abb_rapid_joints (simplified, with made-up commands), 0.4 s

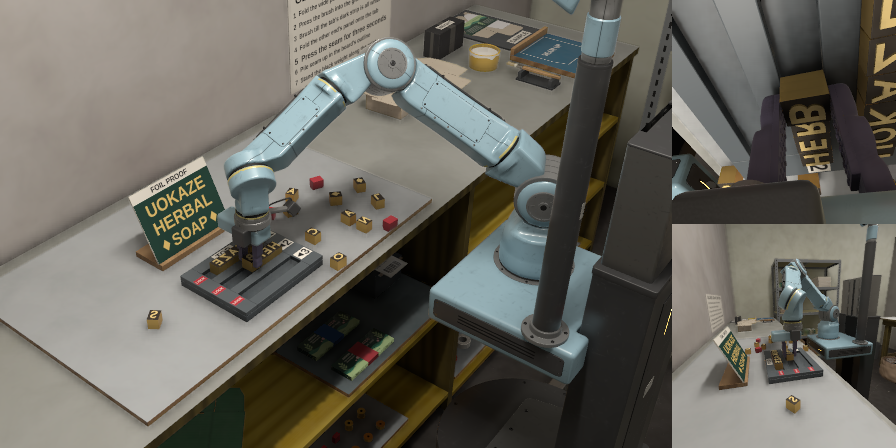R joints -24 50 44 86 -57 70 -33, 442 440 62, 0 0 -100, 100 0 0, 26. Torso joints 439. Camera -496 1366 1064, 51 -64 -57, -78 -62 0
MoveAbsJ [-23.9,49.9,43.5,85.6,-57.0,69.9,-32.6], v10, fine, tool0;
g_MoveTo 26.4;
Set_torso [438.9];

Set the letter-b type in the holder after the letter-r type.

MoveAbsJ [-23.8,50.4,43.2,86.4,-57.2,68.5,-31.7], v30, fine, tool0;
g_MoveTo 0.0;
